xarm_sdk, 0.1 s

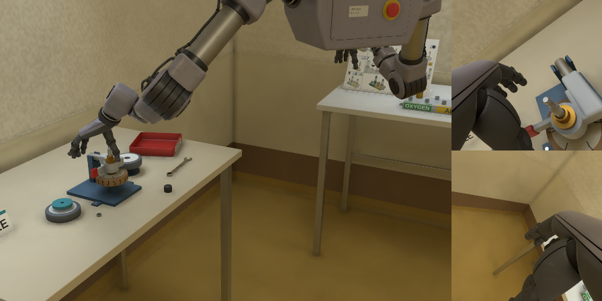R 522 -339 325, 0 0 -100, 100 0 0, 96, tips 15 -12 123, 26 105 124, 5 106 125, -16 106 122, -40 102 103. L 366 601 144, 1 0 -100, -66 -75 -1, 96, tips 15 18 120, 27 -111 121, 5 -112 122, -17 -113 118, -41 -107 100. Base. Camera -1124 726 737, 88 -31 -37, -34 -94 0
right.set_servo_cartesian([522.1, -338.8, 324.6, -180.0, 0.1, 90.0])
right.set_gripper_position(850)
right.move_thumb(15.0, -12.0, 123.1)
right.move_index(25.9, 105.4, 124.4)
right.move_middle(5.0, 106.3, 125.3)
right.move_ring(-16.1, 106.2, 121.7)
right.move_little(-39.7, 102.0, 103.2)
left.set_servo_cartesian([365.6, 601.0, 143.7, -179.7, -0.2, -41.1])
left.set_gripper_position(850)
left.move_thumb(14.8, 18.4, 119.8)
left.move_index(26.6, -111.4, 120.9)
left.move_middle(5.0, -112.5, 121.7)
left.move_ring(-16.7, -112.5, 118.4)
left.move_little(-40.8, -107.1, 99.9)
base.move(0.0, 0.0, 0.0)

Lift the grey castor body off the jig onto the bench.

right.set_servo_cartesian([522.1, -338.9, 324.7, -180.0, 0.0, 90.0])
left.set_servo_cartesian([382.7, 571.4, 149.6, -180.0, -0.3, -41.3])
left.set_gripper_position(849)
left.move_thumb(14.8, 19.3, 119.2)
left.move_index(26.9, -111.1, 121.0)
left.move_middle(5.0, -112.7, 121.6)
left.move_ring(-16.5, -111.7, 118.9)
left.move_little(-41.5, -109.4, 98.0)
base.move(-0.1, -0.1, 0.0)
